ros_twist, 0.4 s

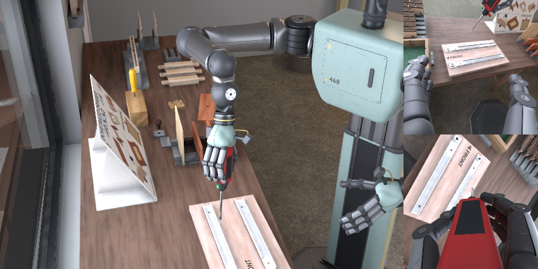R 555 -132 259, 28 23 -93, 95 8 31, 37, tips 0 -25 144, 23 24 147, 0 30 146, -23 27 146. L 419 185 250, 46 -75 -48, -81 -57 12, 126, tips 0 76 145, 23 -74 147, 0 -74 147, -23 -74 147. Base. Camera 1474 695 1204, -60 -59 -55, -69 72 -2

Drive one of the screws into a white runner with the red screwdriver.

right_twist: {linear: {x: -0.016, y: 0.237, z: -0.059}, angular: {x: -0.36, y: 0.41, z: 0.25}}
right_gripper: {position: 0.022}
right_thumb: {thumb_x: 0.000, thumb_y: 0.000, thumb_z: 0.000}
right_index: {index_x: 0.000, index_y: 0.000, index_z: 0.000}
right_middle: {middle_x: 0.000, middle_y: 0.000, middle_z: 0.000}
right_ring: {ring_x: 0.000, ring_y: 0.000, ring_z: 0.000}
left_twist: {linear: {x: 0.000, y: 0.002, z: 0.000}, angular: {x: 0.00, y: 0.00, z: 0.00}}
left_gripper: {position: 0.126}
left_thumb: {thumb_x: 0.000, thumb_y: 0.000, thumb_z: 0.000}
left_index: {index_x: 0.000, index_y: 0.000, index_z: 0.000}
left_middle: {middle_x: 0.000, middle_y: 0.000, middle_z: 0.000}
left_ring: {ring_x: 0.000, ring_y: 0.000, ring_z: 0.000}
cmd_vel: {linear: {x: 0.000, y: 0.000}, angular: {z: 0.000}}
